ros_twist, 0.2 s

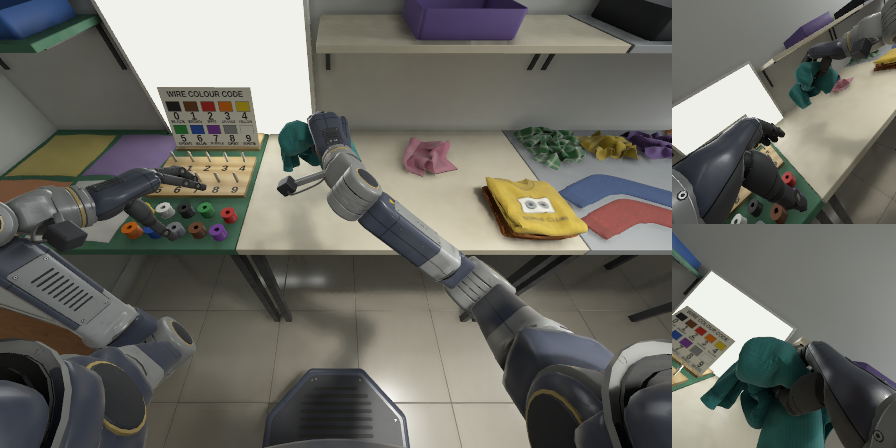R 604 48 1013, 74 20 -64, 62 17 77, 9, tips 18 41 122, 20 65 126, 4 65 125, -13 59 122, -28 60 109. L 419 294 980, 28 -30 -91, -86 35 -38, 93, tips 15 7 124, 21 -101 126, 4 -101 125, -12 -101 122, -28 -101 104. Base. Head 0 52. Camera 109 1 1336, 61 0 -79, 0 -100 0

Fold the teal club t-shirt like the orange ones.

right_twist: {linear: {x: -0.003, y: -0.001, z: 0.101}, angular: {x: 0.00, y: 0.00, z: 0.00}}
right_gripper: {position: 0.000}
right_thumb: {thumb_x: 0.000, thumb_y: 0.000, thumb_z: 0.000}
right_index: {index_x: 0.000, index_y: 0.000, index_z: 0.000}
right_middle: {middle_x: 0.000, middle_y: 0.000, middle_z: 0.000}
right_ring: {ring_x: 0.000, ring_y: 0.000, ring_z: 0.000}
right_little: {little_x: 0.000, little_y: 0.000, little_z: 0.000}
left_twist: {linear: {x: 0.001, y: 0.001, z: 0.102}, angular: {x: 0.00, y: 0.00, z: 0.00}}
left_gripper: {position: 0.093}
left_thumb: {thumb_x: 0.000, thumb_y: 0.000, thumb_z: 0.000}
left_index: {index_x: 0.000, index_y: 0.000, index_z: 0.000}
left_middle: {middle_x: 0.000, middle_y: 0.000, middle_z: 0.000}
left_ring: {ring_x: 0.000, ring_y: 0.000, ring_z: 0.000}
left_little: {little_x: 0.000, little_y: 0.000, little_z: 0.000}
cmd_vel: {linear: {x: 0.000, y: 0.000}, angular: {z: 0.00}}
head: {pan: 0.00, tilt: 0.00}
